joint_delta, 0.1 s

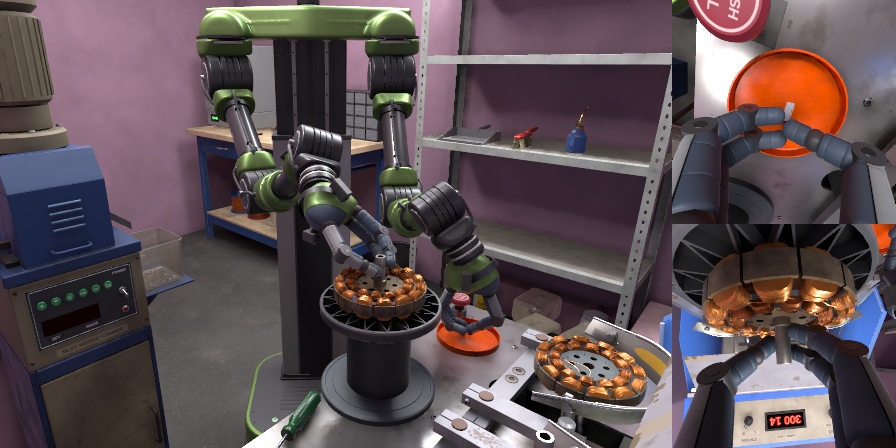R joints -24 44 78 -21 -63 -97, 798 114 202, 51 61 -61, -77 64 0, 8, tips 0 -14 146, 12 12 147, -12 9 147. L joints 1 33 81 -33 -89 -128, 685 290 16, 0 0 -100, 51 86 0, 0, tips 0 7 129, 12 -8 131, -12 -4 129. Torso joints 596. Camera 1413 37 480, -94 3 -33, 3 100 0

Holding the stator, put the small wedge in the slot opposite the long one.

R499498505500497499492t500509496i500496499m500498499 L500504509500488493500t500498498i500504498m500500500
